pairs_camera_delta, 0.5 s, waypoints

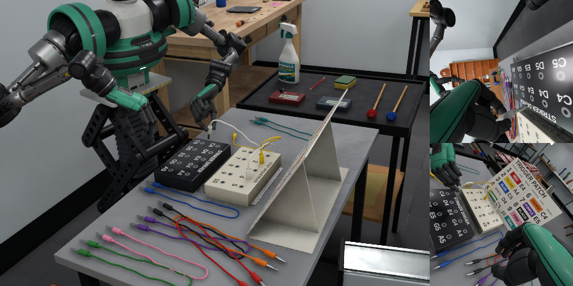R -202 -33 1199, 6 88 47, 100 -9 2, 18, tips 15 30 124, 21 63 125, 4 63 125, -12 64 122, -27 66 109. L -19 -51 1432, 31 88 -36, 93 -21 29, 3, tips 16 -34 125, 16 -57 125, 6 -45 63, -10 -43 56, -22 -42 51. Base. Camera 1550, -7 -89 -46

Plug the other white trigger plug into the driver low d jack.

R: position x=+0 y=+0 z=+0 index index_x=+0 index_y=+0 index_z=+0 middle middle_x=+0 middle_y=+0 middle_z=+1 ring ring_x=+0 ring_y=+0 ring_z=+0 little little_x=+0 little_y=+0 little_z=+0 | L: position x=+0 y=+5 z=+2 rotation rx=-1.6 ry=+0.7 rz=-0.3 grip=-3 thumb thumb_x=+0 thumb_y=-16 thumb_z=-6 index index_x=+2 index_y=+14 index_z=-6 middle middle_x=+0 middle_y=+0 middle_z=+0 ring ring_x=+0 ring_y=+0 ring_z=+0 little little_x=+0 little_y=+0 little_z=+0
